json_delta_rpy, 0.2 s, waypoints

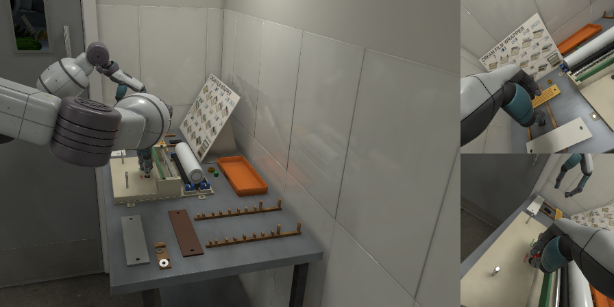R 643 164 870, 1 0 -100, -2 100 0, 5, tips 21 44 153, 34 69 155, 9 71 154. L 623 473 970, 0 0 -100, -100 -1 0, 41, tips 21 -28 153, 33 -89 154, 9 -89 154. Base. Camera 523 -1140 1476, 28 88 -39, 96 -28 5

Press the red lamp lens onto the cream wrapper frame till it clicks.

{"right": {"position": {"x": -0.1, "y": -4.0, "z": -3.2}, "grip": 0.00, "thumb": {"thumb_x": 1.0, "thumb_y": 16.0, "thumb_z": -6.0}, "index": {"index_x": -2.0, "index_y": -8.0, "index_z": -3.0}, "middle": {"middle_x": -0.5, "middle_y": -7.7, "middle_z": -3.7}}, "left": {"position": {"x": -0.1, "y": -0.3, "z": 0.1}, "thumb": {"thumb_x": 0.1, "thumb_y": 0.2, "thumb_z": 0.0}, "index": {"index_x": 0.0, "index_y": 0.6, "index_z": 0.0}}}
